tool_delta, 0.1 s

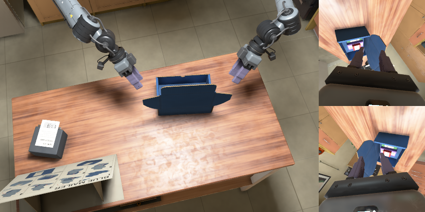R -109 1126 577, 52 75 -41, -5 51 86, 47. L 271 1127 597, -48 75 -46, 5 -50 -86, 46. Base. Camera 1343, -2 92 39, 100 2 0

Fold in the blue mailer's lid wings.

R509470522493500504500 L508529522508500496500
